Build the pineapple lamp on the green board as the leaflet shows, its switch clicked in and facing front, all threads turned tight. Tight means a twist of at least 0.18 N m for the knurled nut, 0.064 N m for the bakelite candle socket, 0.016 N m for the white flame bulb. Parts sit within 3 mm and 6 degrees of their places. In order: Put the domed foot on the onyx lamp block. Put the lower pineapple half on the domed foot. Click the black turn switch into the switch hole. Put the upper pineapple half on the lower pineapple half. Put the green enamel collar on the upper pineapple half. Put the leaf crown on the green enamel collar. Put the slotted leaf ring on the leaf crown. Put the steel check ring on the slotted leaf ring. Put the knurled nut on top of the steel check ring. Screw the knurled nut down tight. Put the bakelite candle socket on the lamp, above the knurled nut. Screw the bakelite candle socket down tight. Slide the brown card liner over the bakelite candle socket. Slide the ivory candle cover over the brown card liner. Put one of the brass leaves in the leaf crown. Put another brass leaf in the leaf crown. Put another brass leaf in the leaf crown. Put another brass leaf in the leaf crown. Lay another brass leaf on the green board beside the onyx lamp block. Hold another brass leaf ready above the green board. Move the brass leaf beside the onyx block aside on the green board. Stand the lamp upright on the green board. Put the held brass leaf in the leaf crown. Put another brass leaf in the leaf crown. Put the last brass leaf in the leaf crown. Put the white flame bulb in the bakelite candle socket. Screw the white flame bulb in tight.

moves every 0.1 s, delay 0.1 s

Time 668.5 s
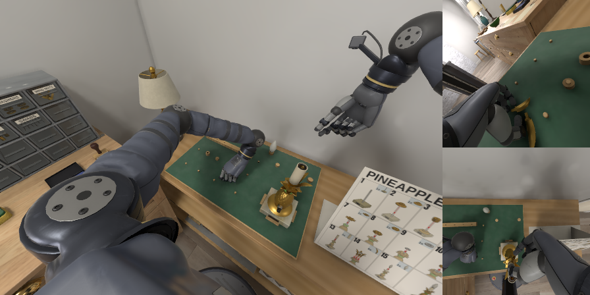C545 R570565339432572486568569526011t515528624i515565625m507544574r490541566l479539559e603534262 L511649356498600498581502559013t518473606i517434608m506457574r491460566l478461559e466569354

hold
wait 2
Lt500495500i501505500
hold
hold
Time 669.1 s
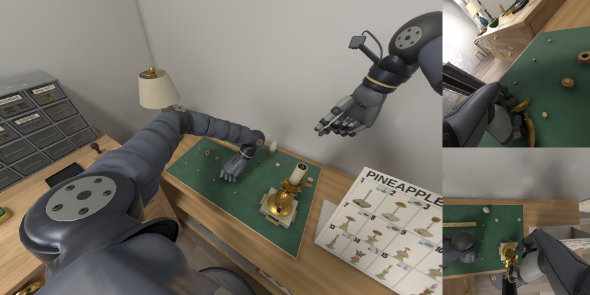C545 R570565339432572486568569526011t515528624i515565625m507544574r490541566l479539559e603534262 L511649357498600499581502559011t517472606i517434608m506457574r491460566l478461559e466569354

L500501500i500505500
Lt500498500
Lt500498500i500505500
Lt500497500i500505500
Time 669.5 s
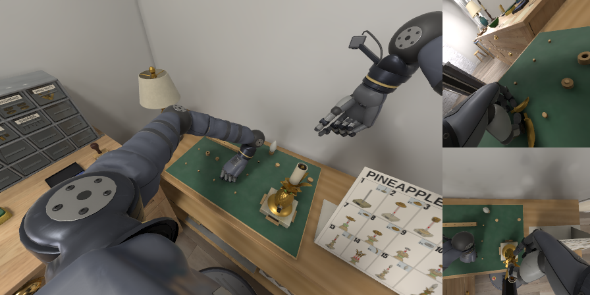C545 R570565339432572486568569526011t515528624i515565625m507544574r490541566l479539559e603534262 L511650357498600499581502559004t517468606i518440608m506457574r491460566l478461559e466569354

Lt500497500
Lt500500499i500501500
Lt500498498i500502498m500500498r500500498l501500499
Lm500500497r500500497l501500497
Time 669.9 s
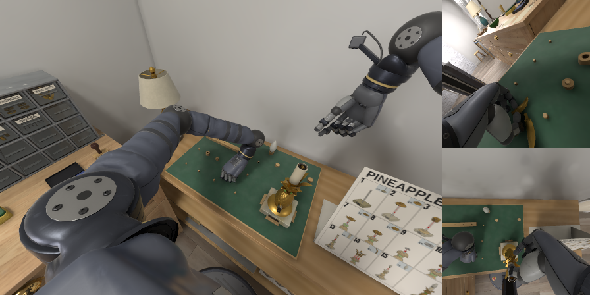C545 R570565339432572486568569526011t515528624i515565625m507544574r490541566l479539559e603534262 L511649357498600499581502559001t517466606i518443608m506457574r491460566l478461559e466569354

Li501503499m500500497
Lt501498500m500500497r500500497l500500498
Lm500500497r500500497l500500498
Lm500500497l500499498
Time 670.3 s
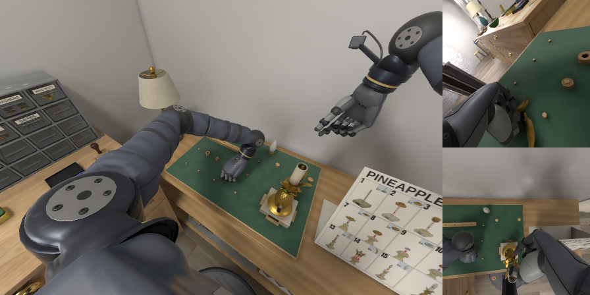C545 R570565339432572486568569526011t515528624i515565625m507544574r490541566l479539559e603534262 L511650357498600499581502559001t517466605i519443607m506457570r491460563l479461556e466569354

Li500503499m500500497r499499498
L500499501
L500497500
L500495500t500497499m500499500r500499499l500500499
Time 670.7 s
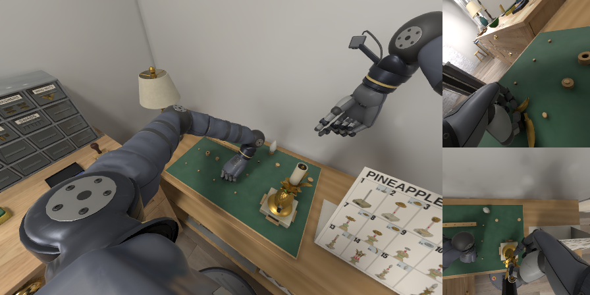C545 R570565339432572486568569526011t515528624i515565625m507544574r490541566l479539559e603534262 L511649357498600499581502559001t518466606i519443607m507457567r490460560l479460554e466569354

L500494500
L500493500
L500490499
L500486499
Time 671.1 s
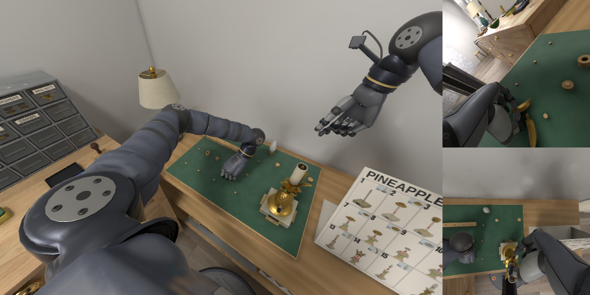C545 R570565339432572486568569526011t515528624i515565625m507544574r490541566l479539559e603534262 L511647357498600499581502559000t518464606i519444607m507456566r490459559l478460553e466568354

L500483500
L500482500l500500501
L500485500
L500489500i500502500
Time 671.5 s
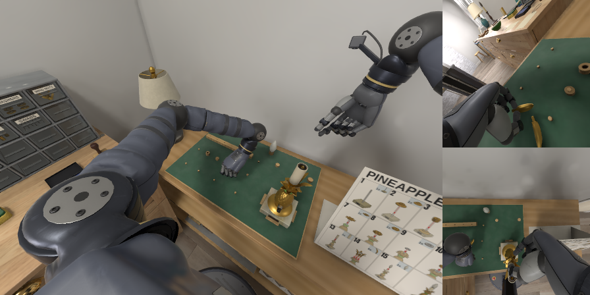C545 R570565339432572486568569526011t515528624i515565625m507544574r490541566l479539559e603534262 L511640357499600499581502559000t518464605i519445607m507456566r490459559l478460554e464565355

L500494500t500499500
Lt500498501i500501501m500501508r500501507l501501505
Lt499497501i500503501
Lt499496501
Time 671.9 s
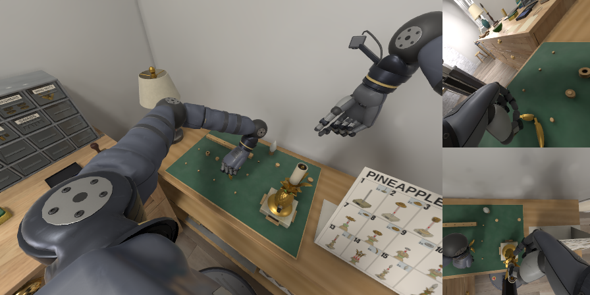C545 R570565339432572486568569526011t515528624i515565625m507544574r490541566l479539559e603534262 L511637357498600499581502559000t518462605i519447607m507456568r490459561l478460555e463563355

Lt500496500
Lt501500500i500501499
L500500499500501500500t500502499i500499499
L500501499500503501500t500506500i499494500
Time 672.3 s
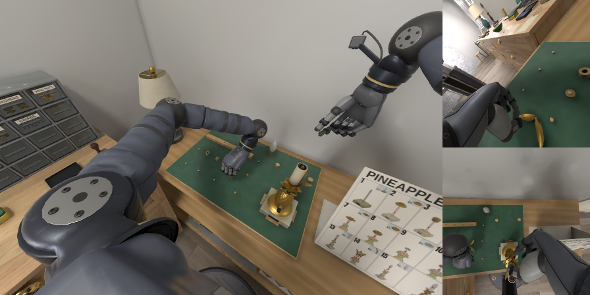C545 R570565339432572486568569526011t515528624i515565625m507544574r490541566l479539559e603534262 L511637357498600499581502559000t518460607i519448608m507457574r490460566l479461559e463563355

L501502498500505501500t500508500i499490500
L501503498500505501500t500508501i499490500
L500503498500506501500t500505500
L500503498500506501500
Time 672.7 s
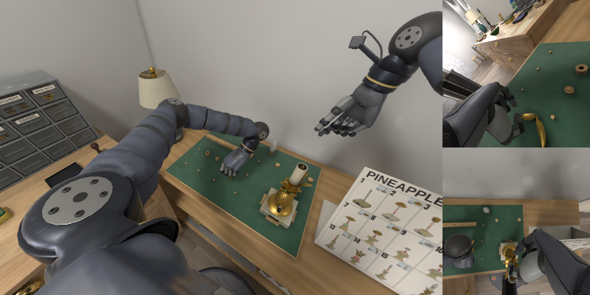C545 R570565339432572486568569526011t515528624i515565625m507544574r490541566l479539559e603534262 L511638356497600499585503553006t517469607i518438608m507457574r490460566l479461559e465564355

L501503498500506501500
L501503498501506501500
L501503497501506501500
L501503497500506501500
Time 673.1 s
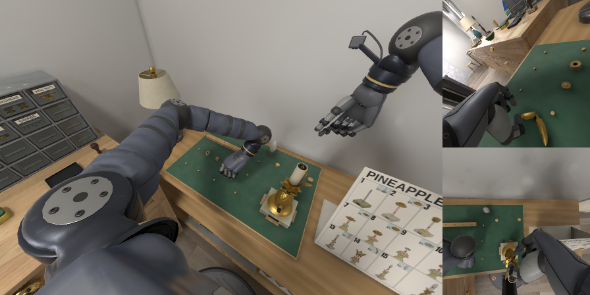C545 R570565339432572486568569526011t515528624i515565625m507544574r490541566l479539559e603534262 L511640355495600500589504545008t517470606i518436608m507457574r490460566l479461559e466564355

L501503498500506501500
L501503498500505501500
L500503497500505501500
L500503498500506501500e506496500
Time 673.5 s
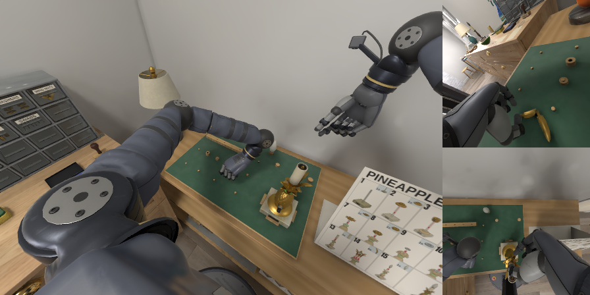C545 R570565339432572486568569526011t515528624i515565625m507544574r490541566l479539559e603534262 L512641354494600500593506537008t517470606i518436608m507457574r490460566l479461559e468565355

L501503498500506502500
L502503498500506501500e509493500
L501503498501506501500
L501502498501506501500
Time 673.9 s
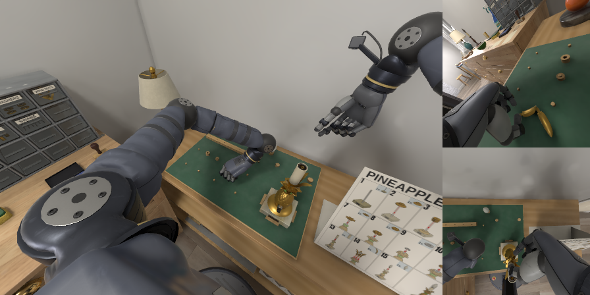C545 R570566339432572486568569526011t515528624i515565625m507544574r490541566l479539559e603534262 L512643354492600501595507529008t517470606i518436608m507457574r490460566l479461559e471563355

L500503497500506501500
L500503497500506501500
L501505498500505501500
L501507498500504501500
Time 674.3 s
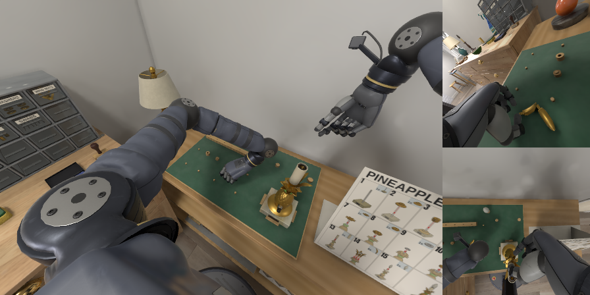C545 R570566339432572486568569526011t515528624i515565625m507544574r490541566l479539559e603534262 L512644352491600502598509520008t517470606i518436608m507457574r490460566l479461559e473563354

L500509499
L500510500500501500500
L500510500
L500508500
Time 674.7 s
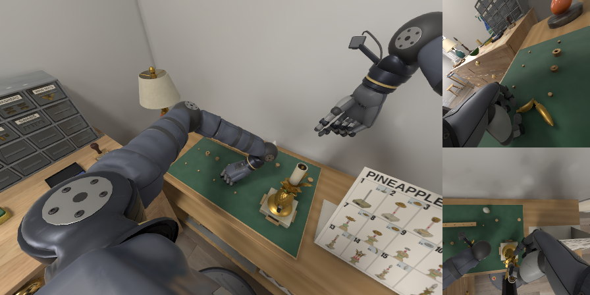C545 R570566339432572486568569526011t515528624i515565625m507544574r490541566l479539559e603534262 L512648352490599502598510517008t517470606i518436608m507457574r490460566l479461559e475565354

L499505500
hold
hold
Lt500499501i500502500
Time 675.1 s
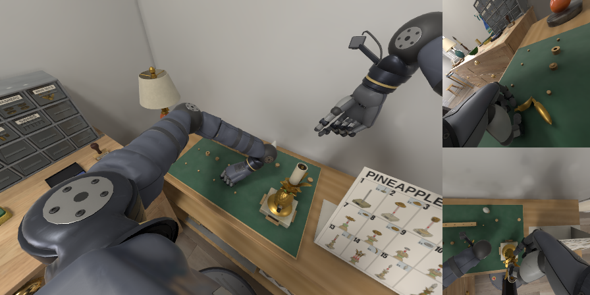C545 R570565339432572486568569526011t515528624i515565625m507544574r490541566l479539559e603534262 L512649352490599502598509517008t517470606i518436608m507457574r490460566l479461559e475567354

Lt500496501i500505500
hold
L499501499t500496500i500505500
Li500505500
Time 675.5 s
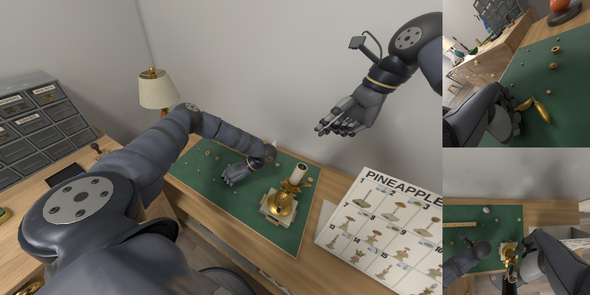C545 R570566339432572486568569526011t515528624i515565625m507544574r490541566l479539559e603534262 L512649352490600502598509517003t517467606i518440608m507457574r490460566l479461559e475566354

Lt500498500i501505500
L499501500t500498500i501505499
Lt500497500i501505499
Lt500501500i500501499
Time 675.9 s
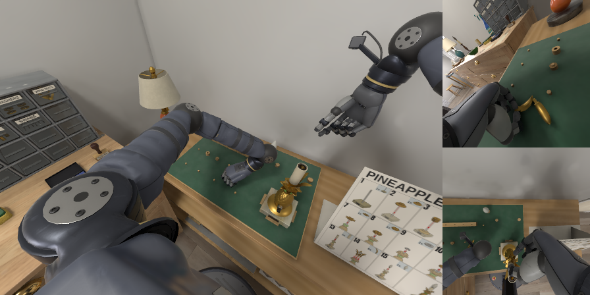C545 R570566339432572486568569526011t515528624i515565625m507544574r490541566l479539559e603534262 L512649352490599502598509517000t517465606i519446608m507457574r490460566l479461559e475567354

Lt500500499i500502498m500500499r500500499l500500499
Lm500500497r500500497l500500498
Lt500498500i500502500l500500497
Lt501498500m500500497r500500497
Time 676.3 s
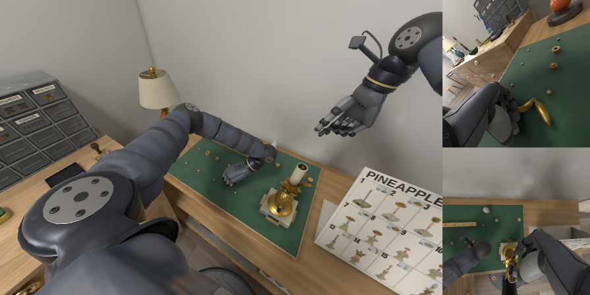C545 R570566339432572486568569526011t515528624i515565625m507544574r490541566l479539559e603534262 L512650352490599502598509517000t517465605i519447607m507457572r490460564l479461558e475567353

Lm500500497r500499497l500499498
Li501502499
Lm500500498
hold
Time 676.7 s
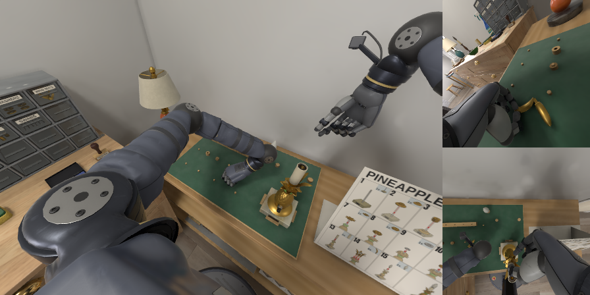C545 R570565339432572486568569526011t515528624i515565625m507544574r490541566l479539559e603534262 L512650352490599502598509517000t517465606i519447608m507457569r490459561l478460555e475567354

hold
L500499500
L500498500
L500496500
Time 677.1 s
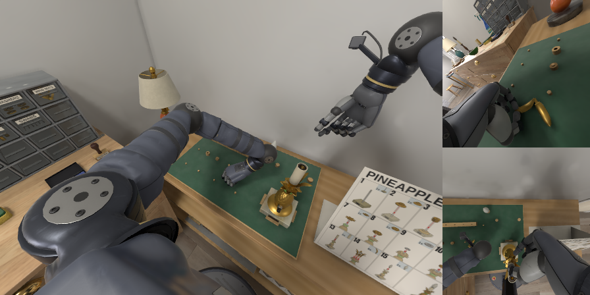C545 R570566339432572486568569526011t515528624i515565625m507544574r490541566l479539559e603534262 L512649352490599502598509517000t518465606i520447608m507457568r490459561l478460555e475567353

L500495500
L500493500
L500490500
L500485500e499489502
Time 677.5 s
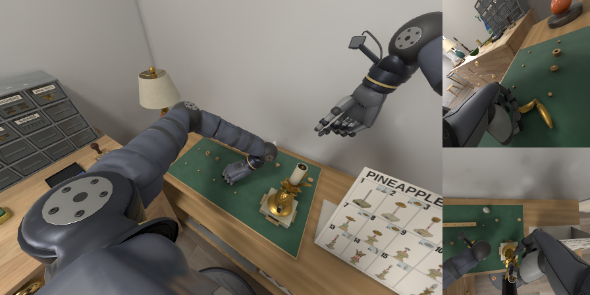C545 R570565339432572486568569526011t515528624i515565625m507544574r490541566l479539559e603534262 L512647352490599502598510517000t518465606i520447608m507457568r490459561l478460555e475566354

L500483500e502484502
L500485500e501484502
L501490499e503489501
L500495500e503495500
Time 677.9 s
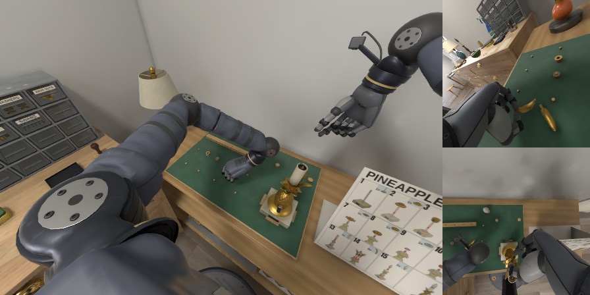C545 R571566339432572486568569526011t515528624i515565625m507544574r490541566l479539559e603534262 L512640352490599502598509517000t518465606i520447608m507457568r490459561l478460555e474559355

L500498500e502498500
hold
hold
hold
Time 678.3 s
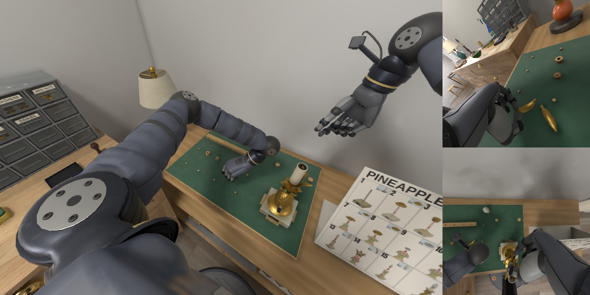C545 R570565339432572486568569526011t515528624i515565625m507544574r490541566l479539559e603534262 L512640352490599502598510517000t518465606i520447608m507457568r490459561l478460555e475558355

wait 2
Rt500497500i500503500 L499498500500498500500
L498496499500496499500
L497493498500492498500
L496490497499488498500
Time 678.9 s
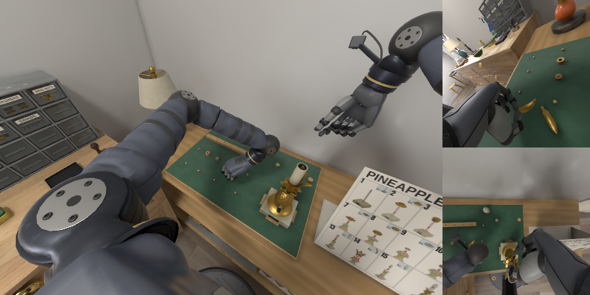C545 R570565339432572486568569526013t515527624i515566625m507544574r490541566l479539559e603534262 L512639352490599502598509519000t518465606i520447608m507457568r490459561l478460555e473558355

L495488496499484497500
L495488495499482496500
L496488495500482496500
L497489494500482497500
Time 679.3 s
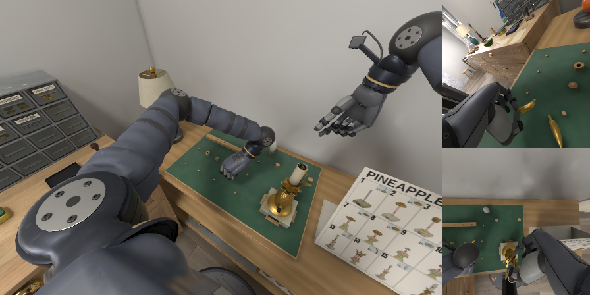C545 R570565339432572486568569526015t515525624i515568625m507544574r490541566l479539559e603534262 L510634350495600499591505541000t518465606i520447608m507457568r490459561l478460555e467556356

L498491494500481497500e485494501
L499492493500481497500
L500492493501482497500
L500493494501481497500
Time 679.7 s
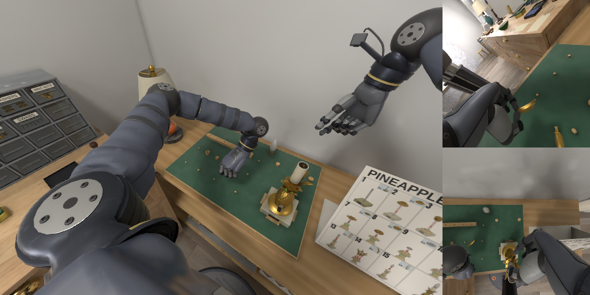C545 R570564339432572486568569526015t515525624i515568625m507544574r490541566l479539559e602533262 L509628347500600499576501565000t518465606i520447608m507457568r490459561l478460555e459553356

L500495493501481498500
L502495493501481498500
L503496493501482498500
L503496494501482499500
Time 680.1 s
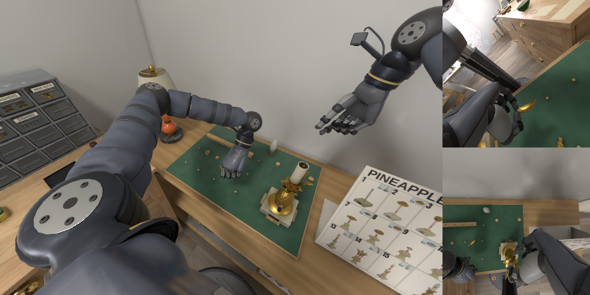C545 R570564339432572486568569526015t515525624i515568625m507544574r490541566l479539559e603533262 L510626345503600502555497584000t518465606i520447608m507457568r490459561l478460555e453553356

L503496494501481499500e489496498
L503496495501481500500
L503497496501481501500
L504498496501481501500
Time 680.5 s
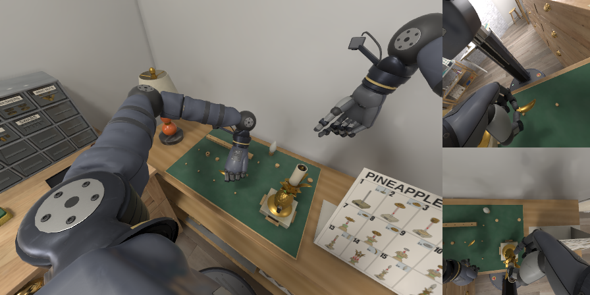C545 R570566339432572486568569527015t515525624i515568625m507544574r490541566l479539559e603534262 L512627342503600505529495595000t518465606i520447608m507457568r490459561l478460555e448554355

L505496497500482502500
L505496497499482503500
L505496499499481503500
L506495499498482504500
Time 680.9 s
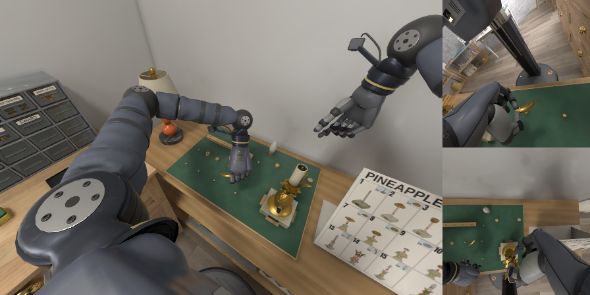C545 R570566339432572486568569526015t515525624i515568625m507544574r490541566l479539559e603534262 L513625341498600505502495600000t518465606i520447608m507457568r490459561l478460555e444554354

L506495499497483505500e501495501
L507495500497483506500
L507495501496483506500
L507494501494483506500
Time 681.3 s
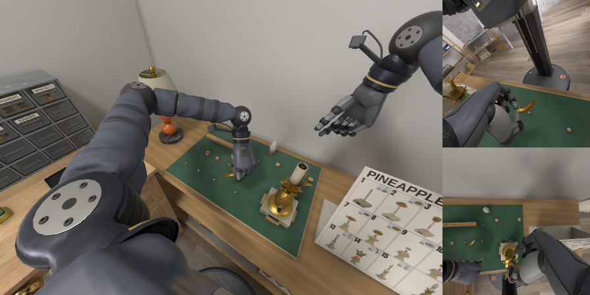C545 R570565339432572486568569526015t515525624i515568625m507544574r490541566l479539559e603534262 L515622341490599500475498597000t518465606i520447608m507457568r490459561l478460555e444551354

L506494502493483507500
L507494502493484507500
L507494502493485506500
L507494502492485506500
